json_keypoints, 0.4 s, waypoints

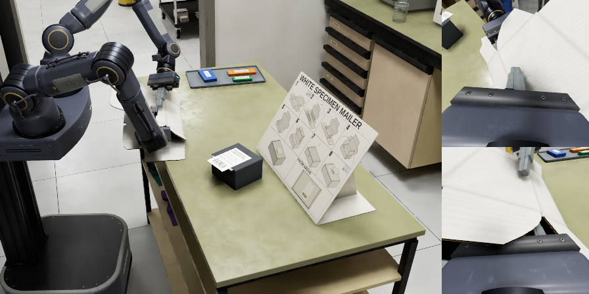R 412 -30 836, -11 91 -39, 99 12 0, 53. L 428 70 895, -14 -80 -58, -90 34 -25, 0. Base. Camera 614 -1577 1740, 2 85 -53, 100 -3 0
{"right": {"points": [424.7, -139.9, 883.8, 375.9, -34.6, 836.4, 448.0, -26.1, 836.5]}, "left": {"points": [445.2, 166.0, 965.2, 419.3, 73.3, 892.9, 437.4, 66.4, 898.0]}, "base": [0.0, 0.0, 0.000]}

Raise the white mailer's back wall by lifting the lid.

{"right": {"points": [424.3, -139.3, 876.8, 375.9, -36.2, 824.4, 448.0, -28.0, 824.3]}, "left": {"points": [443.3, 179.6, 964.1, 416.0, 87.9, 891.0, 434.3, 80.8, 895.9]}}
